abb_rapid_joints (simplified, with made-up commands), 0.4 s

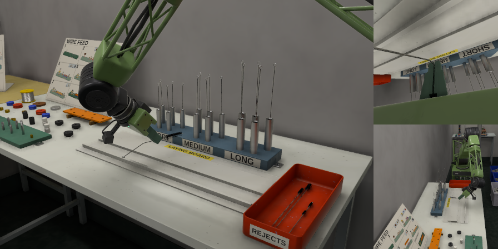R joints -11 50 90 -43 67 -40, 900 17 842, -14 -66 -74, 98 -21 0, 0. Torso joints 562. Base. Camera 292 669 1206, 58 -74 -33, -79 -62 -1
MoveAbsJ [-11.4,50.5,89.8,-42.5,66.7,-39.8], v10, fine, tool0;
g_MoveTo 0.3;
Set_torso [561.6];
Set_base [0.0,0.0,0.0];

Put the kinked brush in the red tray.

MoveAbsJ [-12.1,43.5,107.0,-43.9,58.8,-32.5], v400, fine, tool0;
g_MoveTo 0.0;
